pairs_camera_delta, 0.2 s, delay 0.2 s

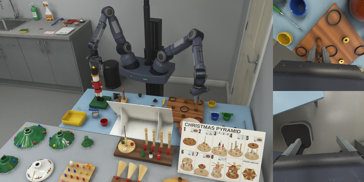R -361 -204 2085, 6 81 58, -89 -22 40, 110. L 439 70 1655, 6 81 58, -92 28 -29, 17. Base. Camera 1902, -6 -82 -58

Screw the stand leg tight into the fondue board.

R: position x=+0 y=+0 z=+0 rotation rx=-0.1 ry=+0.0 rz=+0.0 | L: position x=-2 y=+1 z=+1 rotation rx=+0.9 ry=+8.6 rz=+6.6 grip=+12 | base forward=+0 left=+0 turn_left=+0.0
